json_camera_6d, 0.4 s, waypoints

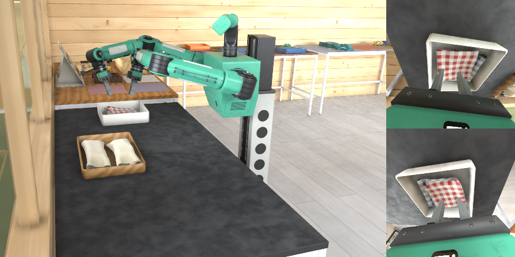R -445 -189 2090, 31 91 26, -32 -16 93, 32. L -335 -192 2128, -25 96 9, 32 17 -93, 33. Base. Camera 649, 2 -94 -33
{"right": {"position": [-0.445, -0.189, 2.090], "rotation": [-0.895, 0.377, -0.241, -0.318, -0.158, 0.935], "gripper": 0.032}, "left": {"position": [-0.335, -0.192, 2.128], "rotation": [0.913, 0.208, 0.351, 0.319, 0.174, -0.932], "gripper": 0.033}, "base": [0.000, 0.000, 0.000]}

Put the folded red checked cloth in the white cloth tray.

{"right": {"position": [-0.434, -0.234, 2.061], "rotation": [-0.899, 0.376, -0.223, -0.318, -0.214, 0.923], "gripper": 0.035}, "left": {"position": [-0.324, -0.237, 2.100], "rotation": [0.908, 0.207, 0.365, 0.320, 0.221, -0.921], "gripper": 0.036}, "base": [0.000, -0.001, 0.000]}
